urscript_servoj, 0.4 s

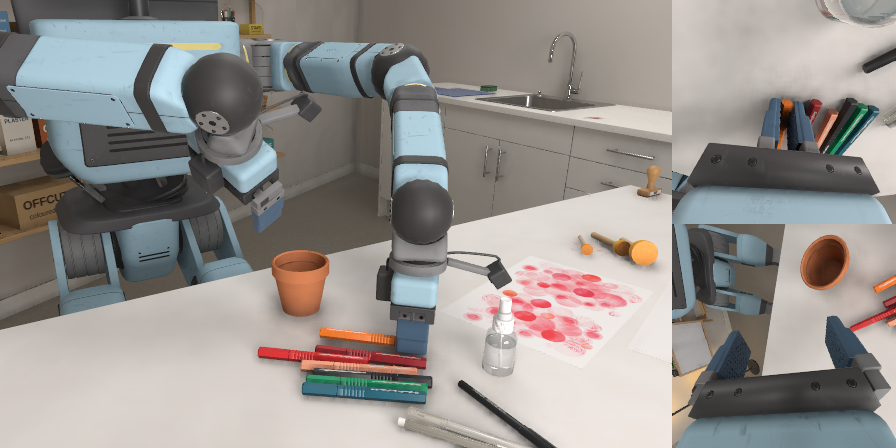R joints 97 15 -99 63 -41 98 -57, 640 -39 1106, -60 29 -75, 79 37 -49, 94. L joints 93 10 -119 50 -69 71 -98, 785 131 919, 0 0 -100, 72 -69 0, 13. Torso joints 291. Camera 1265 -285 1301, -80 50 -34, 52 85 1
servoj([1.6910, 0.2551, -1.7203, 1.1000, -0.7141, 1.7170, -0.9926]) # right
rq_move(0) # right
servoj([1.6210, 0.1715, -2.0734, 0.8765, -1.1969, 1.2321, -1.7091]) # left
rq_move(220) # left
set_torso([0.291])

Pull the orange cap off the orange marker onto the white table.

servoj([1.6501, 0.2458, -1.7247, 1.0487, -0.6615, 1.6803, -0.8681]) # right
rq_move(109) # right
servoj([1.7227, 0.2285, -2.0677, 1.0556, -1.2464, 1.1797, -1.6112]) # left
rq_move(254) # left
